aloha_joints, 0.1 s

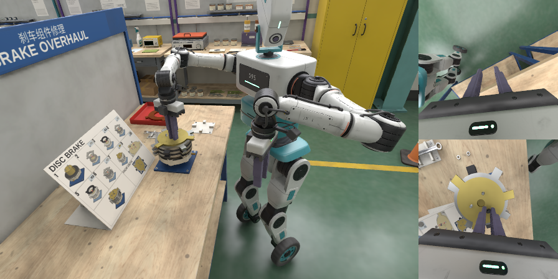R joints 103 20 -98 81 -78 89 -146, 506 -76 161, 0 0 -100, -45 89 0, 12. L joints 93 75 -76 115 98 -105 -19, 380 361 189, 0 0 -100, 86 50 0, 36. Torso joints 396. Base. Camera 767 798 707, -37 -75 -54, -88 47 -6
[1.621, 1.309, -1.334, 2.006, 1.707, -1.826, -0.328, 0.28, 1.791, 0.348, -1.703, 1.419, -1.357, 1.547, -2.554, 0.10, 0.396, 0.000, 0.000, 0.000]

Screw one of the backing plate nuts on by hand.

[1.621, 1.308, -1.334, 2.006, 1.707, -1.826, -0.328, 0.28, 1.792, 0.347, -1.705, 1.419, -1.355, 1.545, -2.511, 0.00, 0.396, 0.000, 0.000, 0.000]
